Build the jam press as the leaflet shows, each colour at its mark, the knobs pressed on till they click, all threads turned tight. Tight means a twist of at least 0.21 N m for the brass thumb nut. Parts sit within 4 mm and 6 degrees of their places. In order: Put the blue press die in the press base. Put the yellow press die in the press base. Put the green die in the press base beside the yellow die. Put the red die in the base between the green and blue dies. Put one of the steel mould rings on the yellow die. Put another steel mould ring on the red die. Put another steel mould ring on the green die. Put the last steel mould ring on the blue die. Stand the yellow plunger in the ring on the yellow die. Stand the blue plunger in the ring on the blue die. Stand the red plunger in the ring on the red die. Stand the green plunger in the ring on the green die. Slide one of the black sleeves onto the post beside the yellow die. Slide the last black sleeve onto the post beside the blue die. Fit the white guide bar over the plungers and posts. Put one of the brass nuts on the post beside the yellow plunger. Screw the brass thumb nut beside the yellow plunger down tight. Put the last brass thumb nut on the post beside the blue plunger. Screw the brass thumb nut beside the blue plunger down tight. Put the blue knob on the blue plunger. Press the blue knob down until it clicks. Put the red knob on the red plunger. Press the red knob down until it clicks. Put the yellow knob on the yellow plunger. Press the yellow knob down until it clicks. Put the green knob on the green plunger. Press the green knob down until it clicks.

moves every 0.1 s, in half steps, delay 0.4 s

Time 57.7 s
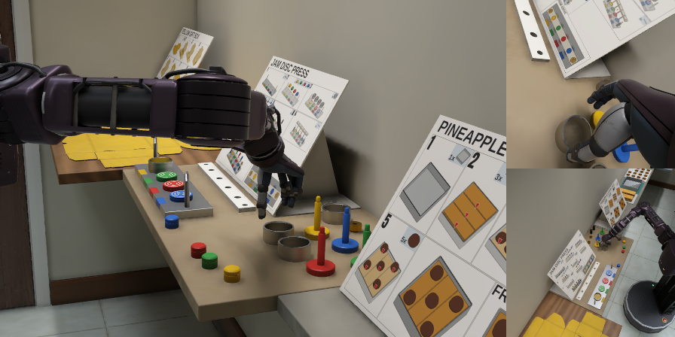C516 R514606548499600500559500581068t513499605i520580605m506580605r491534555l482532550e490546464

hold
R498500502
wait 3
R498508502e502492502
R498520502e504498506
R498532500e504506506
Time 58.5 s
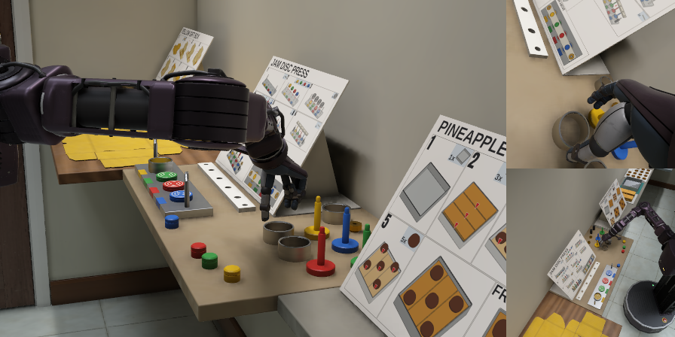C516 R514606547500600500559500581068t513499605i520580605m506580605r491534555l482532550e490546464

R498538500
R500534500
R500524500
R498514500
hold
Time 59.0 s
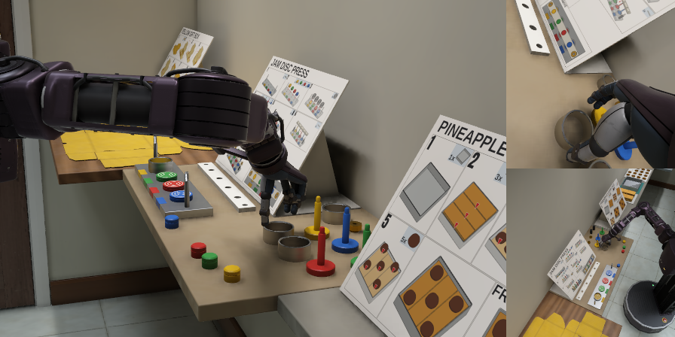C516 R514609547500600500559500581068t513499605i520580605m506580605r491534555l482532550e490546465

hold
hold
Rt500504500i500495500m500495500
hold
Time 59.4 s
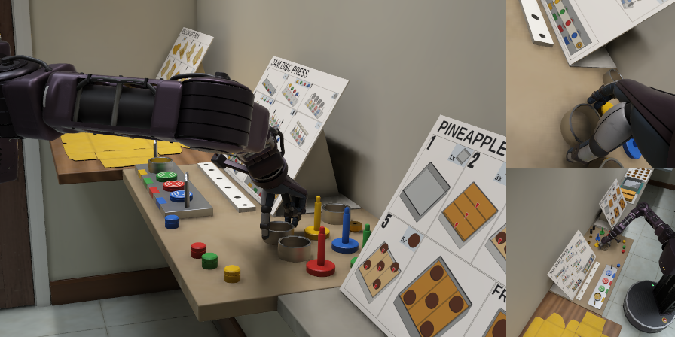C516 R515614547500600500559500581068t513499605i520580605m506580605r491534555l482532550e491547466

R498498500t500504500i500495500m500495500
Rt500504500i500495500m500495500
Rt500504500i500495500m500495500
Rt500504500i500495500m500495500
Rt500504500i500495500m500495500
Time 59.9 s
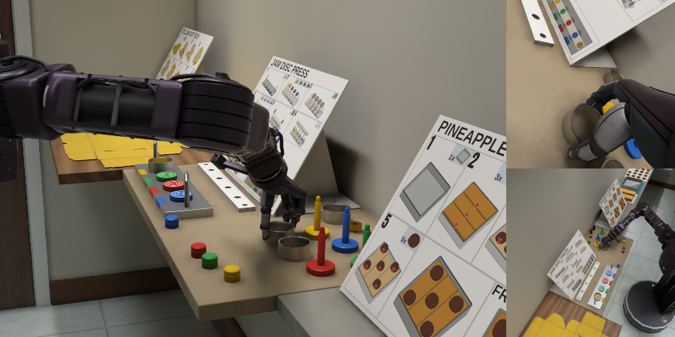C516 R515615547500600500559500581060t513502605i520575605m506575605r491534555l482532550e491547466

Rt500503500i499498500m500498500
Rt500512500i499495500m500495499r500500499l501501499
Rt501521498i499491499m499491498r500500497l501500498
R498490500t501524497i499489499m499490498l501500498
R498476502t501524496i499488498m500488497l501500498
R496450506r500500498l501500498
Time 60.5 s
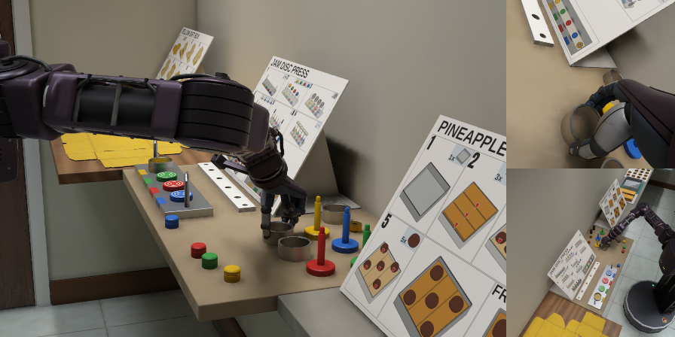C516 R515615547500600500559500581052t513505605i520570605m506570606r491534555l482532550e491547466

R490426512500502498500r500500498l500500498
R478414522500504498500i499488499r500500498l500500498
R464416538500506500500
R450428556500506500500r500500498l500500498
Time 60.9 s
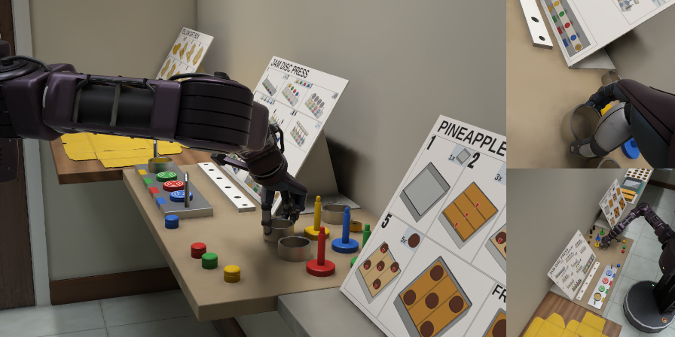C516 R514612547500600500559500581049t512508605i520569605m505570605r492534552l483533547e491547465

R437444569498506500500e519458566
R427460579498504500500
R421474585500506500500r500501498l500501499
R417486587500506500500
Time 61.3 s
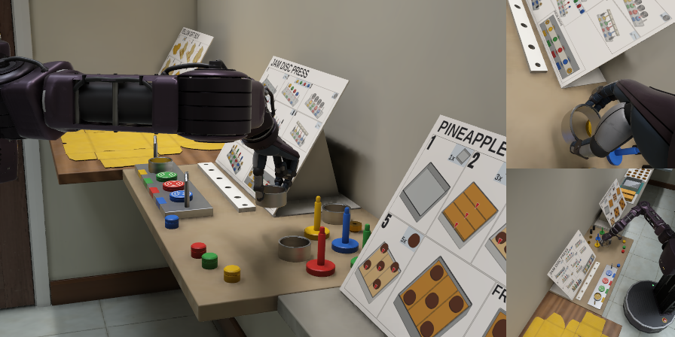C516 R510596552500600500561500579049t512507605i520569605m505569605r492534550l482533545e491544466

R417494589500506500500
R417498589500504500500e499474622
R417500589502506500500e491478622
R415504589502506500500e477470626
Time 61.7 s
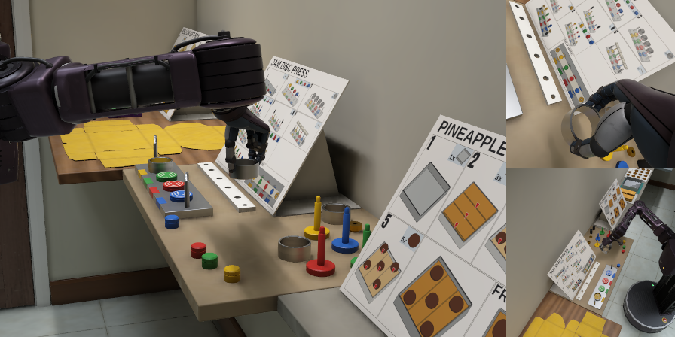C516 R496590568500600500564500577049t512507605i520569605m505569605r492534548l482533544e495536481

R415508587500506500500e463466628
R419518585500504500500e451462624
R423528581500506500500e447482618
R433542571e453510602
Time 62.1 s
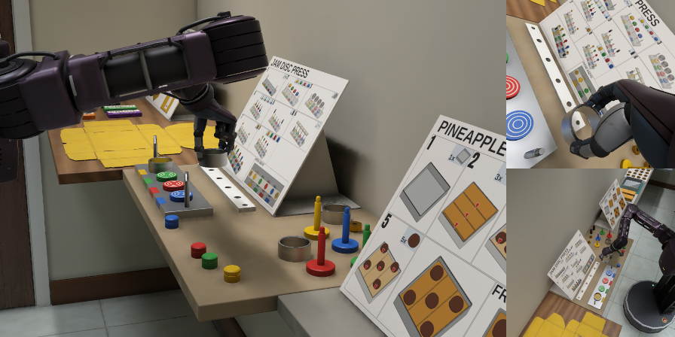C516 R481589585500600500567500574049t512507605i520569605m505569605r492535547l482534543e495531504

R448556554502504500500e465534580
R468558534502504500500t503524497r500501499l500501500
R482550514
R492532504
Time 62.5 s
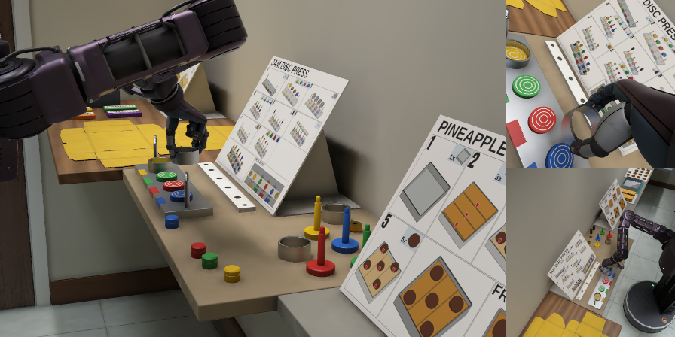C516 R466594601500600499570501571049t512507605i521569605m505569605r492535547l482534543e486525529

hold
hold
R498498500
hold
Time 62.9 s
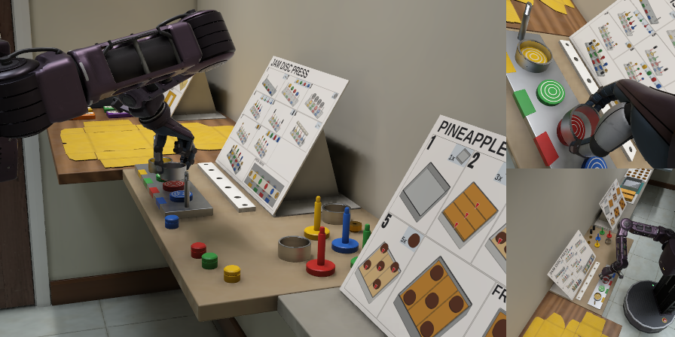C516 R460604607500600500572500570049t513507605i521569605m505569605r492535547l482535543e481532541

hold
R500502500t500524496m500489498r500501500
R502506500
R502512500
R500514500
R496518500
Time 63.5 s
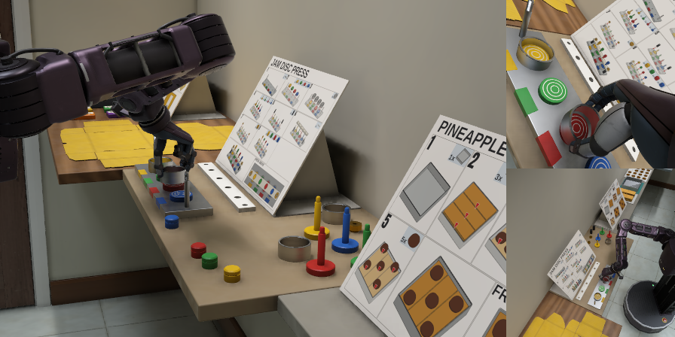C516 R460606607500600500571500570049t514507605i521569605m505569605r492536547l482535543e481534541

R496518500
R498512500
hold
hold
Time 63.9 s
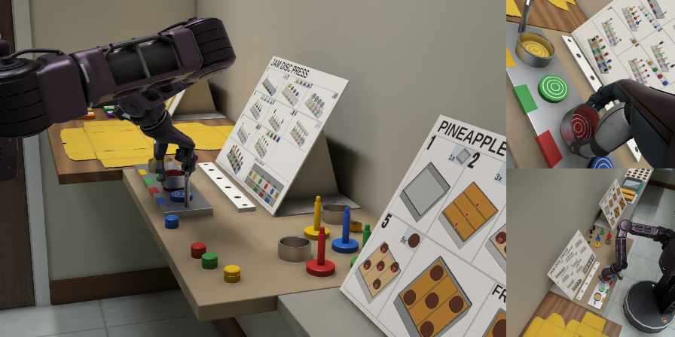C516 R461608607500600500571500570049t512508605i521569605m506570605r492536547l482535543e482535541

Rt501512499i499494499m500494499
Rt500499500i500499500m500499500
R498498498t500498500i500502500m500502500
R498494498t500496500i500504500m500504500
R498482498t500492500i500510500m500509500r500500501l500500501
R500468498t500494500m500508500r500497503l500499503
R516456486500502500500t500497500i499505500r500499504l500499502e508466476
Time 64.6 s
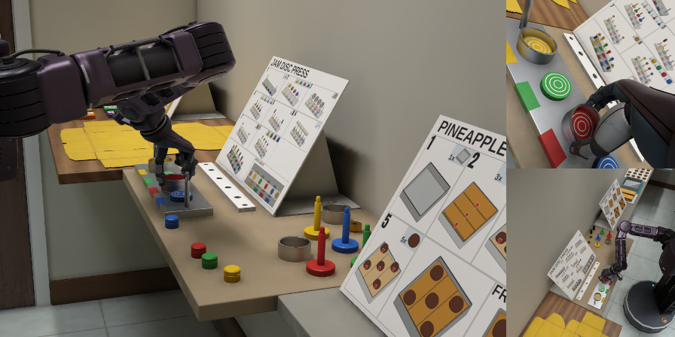C516 R461610607500600500571500570051t512506605i521569605m506570605r492536547l482535543e482537542

R536454470m500501500r500498504l501499504
R560460451r500500505l500500503
R577470439500502500500
R589482431500504500500r500500502l500500501e541488402
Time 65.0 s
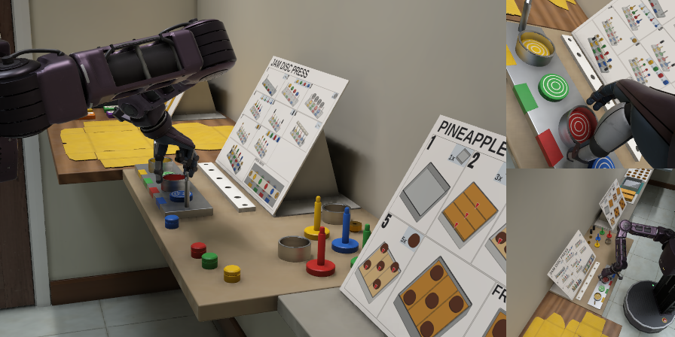C516 R461607607500600500571500570067t512499605i521578605m506578605r492535548l481534544e482535541

R593488427r500500502l501499502e535492400
R591494427
R591496429498502498500
R591498429500504498500
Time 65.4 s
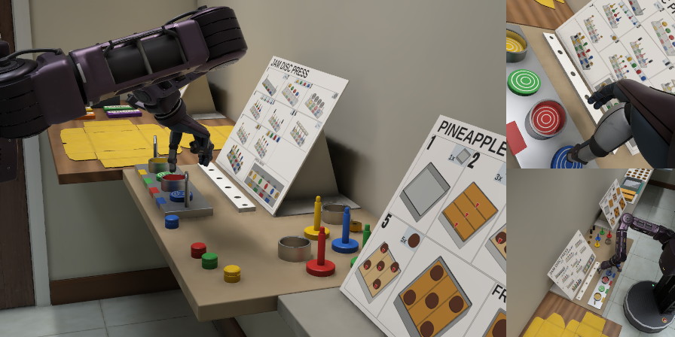C516 R471600599500600500572500569068t512499605i520579605m506579605r492534554l481534548e488530529

R591500431e515528400
R593500433500504500500
R595500435
R601498439
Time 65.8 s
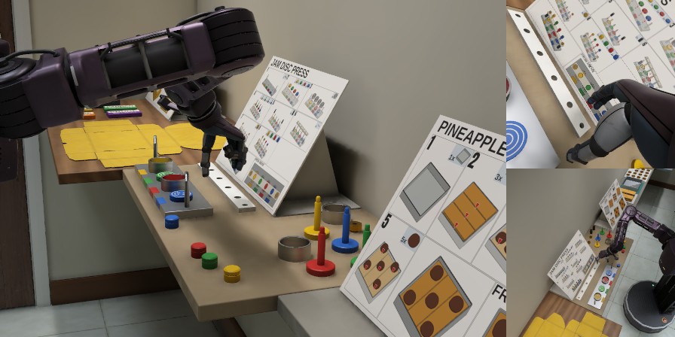C516 R489598585500600500573500568068t512499605i520579605m506579605r492534556l482533550e494530509

R600498449500504500500
R602498463e498520468
R596498483e502518496
R588500511500502498500e506510530
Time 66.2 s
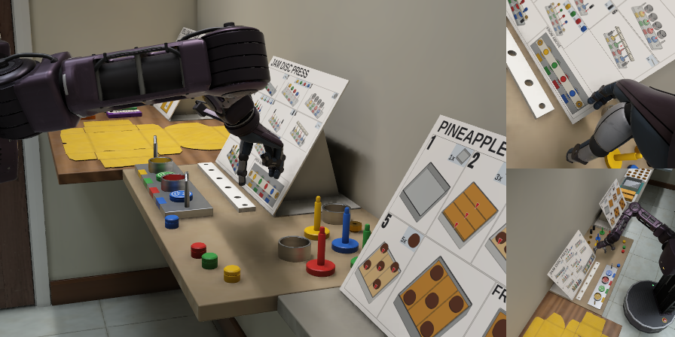C516 R508598572500600500575500566068t512499605i520579605m506579605r492534556l482533550e496535491

R578502537
R564516551500504498500
R554530550
R534538536
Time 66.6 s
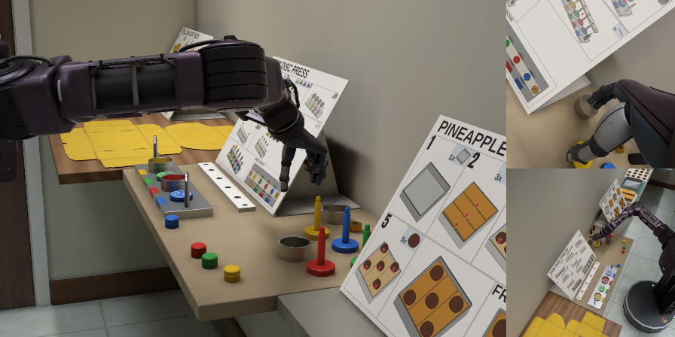C516 R527598564499600500576501565068t512499605i520579605m506579605r492534556l482533550e496538484

R514534520
R500520506
hold
hold
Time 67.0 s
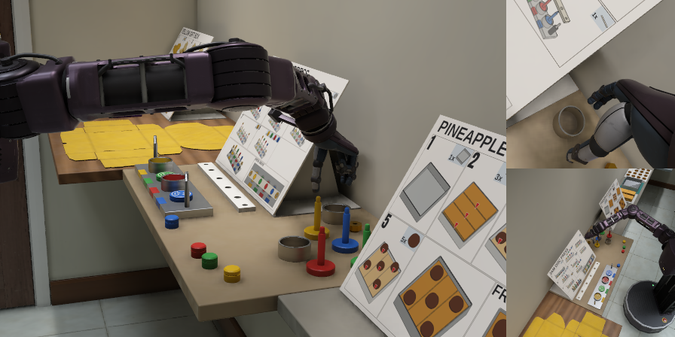C516 R541601572499600500577501564068t512499605i520579605m506579605r492534556l482533550e497540497

hold
R496510502
R496520502
R496530502
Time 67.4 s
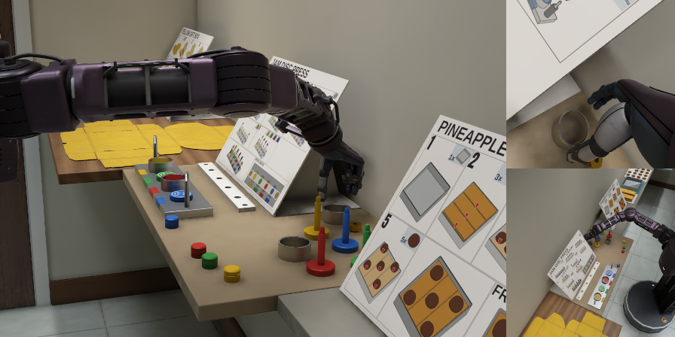C516 R543606574500600500577500563068t512499605i520579605m506579605r492534556l482533550e497543501

R496534500
R496530500
R496524500
R498512500
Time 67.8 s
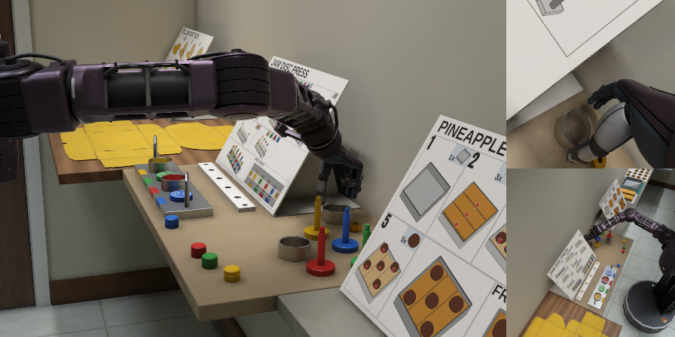C516 R543609574500600500577500563068t512499605i520579605m506579605r492534556l482533550e497544501

hold
hold
R496498500
hold
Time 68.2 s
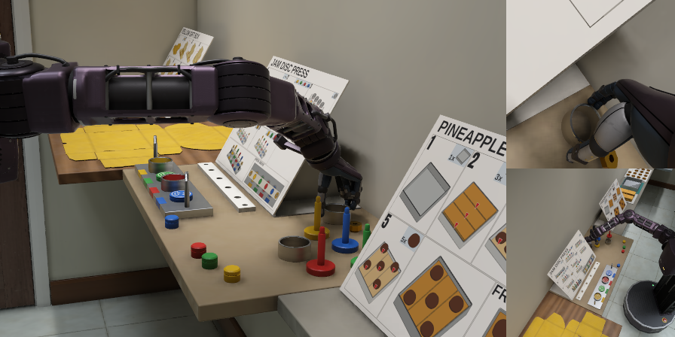C516 R543614574500600500577500563068t512499605i520579605m506579605r492534556l482533550e497547502

hold
Rt500504500i500495500m500495500
R498498498
Rt500504500i500495500m500495500
Rt500504500i500495500m500495500
Rt500504500i500495500m500495500
Rt500504500i500495500m500495500
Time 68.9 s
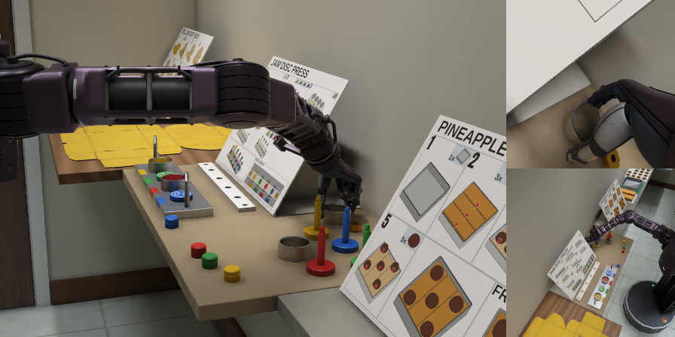C516 R543615574500600500577500563066t512500605i520578605m506578605r492534556l482533550e497547502

Rt500504500i500495500m500495500
Ri500498500m500498499
Rt501513500i500495500m500495499r500500498l500500498
Rt501522498i499491499m499491498
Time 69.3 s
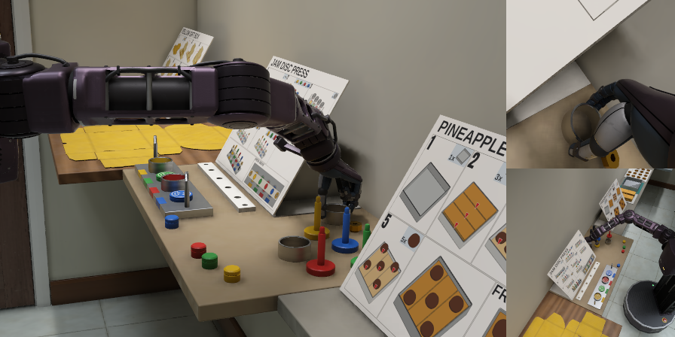C516 R543615574500600500577500563054t512505605i520571605m506571605r492534556l482533550e497547502

R498490500t501524497i499490499m499490498r500500497
R498474502i499488498m500488497l501500498e500482502
R492450500t501523496r500500498
R480428498500502500500r500500498l501500498
R460422490r500500498l500500498
R434430485500502500500
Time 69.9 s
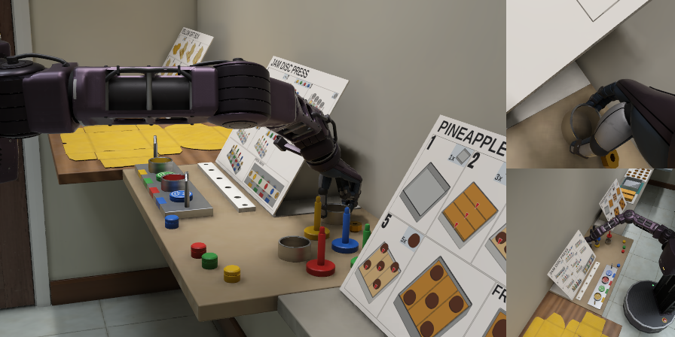C516 R543614574500600500577500563049t512508605i520569605m505570605r492534553l482533548e497547502

R410450479500502500500i499489499m499488498r499500498l500500498
R394472477
R386488485498502500500t502523497r500500498l500501499e496486470
R384496503498502500500e498486498
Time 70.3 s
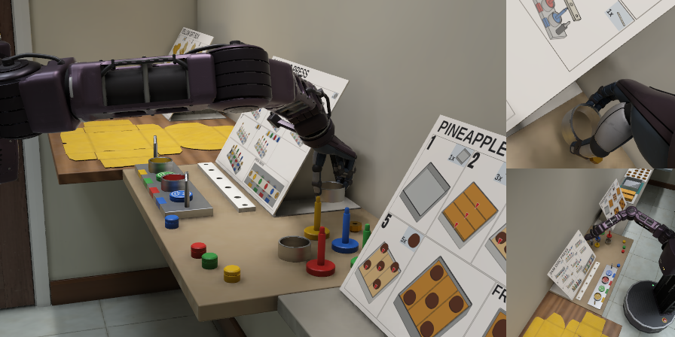C516 R538602573500600500578500563049t512507604i520569605m506569605r492534551l483533546e497541498

R386498523498504502500e500486526
R390500541r500501499l500501499e500486554
R393500557500502502500e497486576
R399500567500502500500e493486592
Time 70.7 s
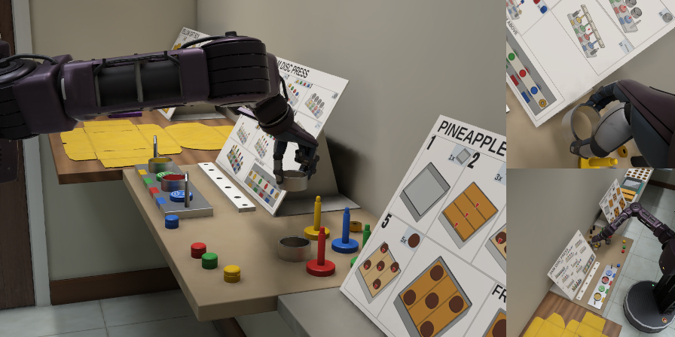C516 R519597570501600500579499562049t512507605i520569605m505569605r492534549l482533544e496537489

R405500575500502500500e487490602
R411498579r499501499l500501500e475482612
R413498583500502502500e463472616
R415498587e451464616
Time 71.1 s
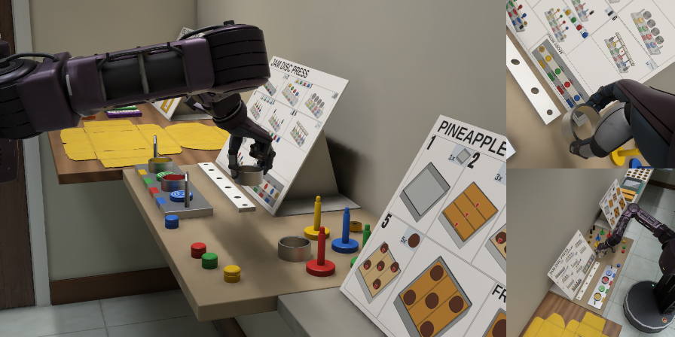C516 R498597578500600500580500560049t513507605i520569605m505569605r492535548l482534543e496534498

R417498587500502500500e443470611
R419500587e437482607
R419504587500502500500e427486603
R419508587502502500500e423496597
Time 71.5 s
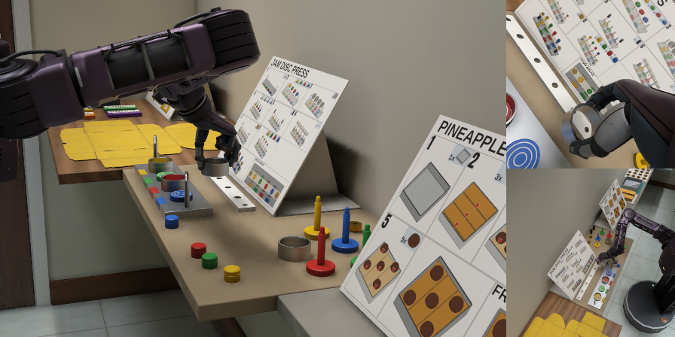C516 R482597594500600499581501559049t513507605i520569605m505569605r491535547l482535543e492530519

R425514581502502500500e427512587
R433526571502502500500
R452532552
R470532530
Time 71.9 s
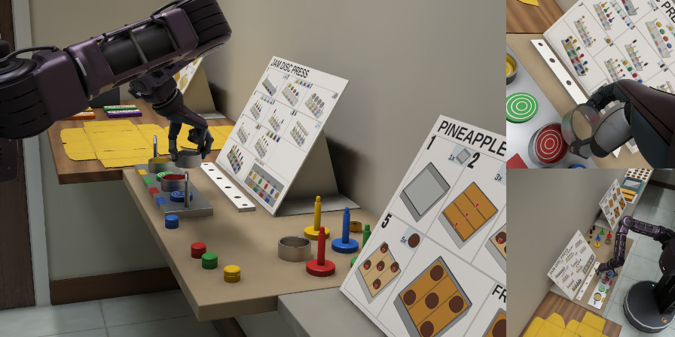C516 R466598611500600499582501558049t513507605i520569605m505569605r491535547l482535543e480526540

R488524512
R496512502t500523497i498488499m501489498r500501500
R498504498500502498500
R498500498
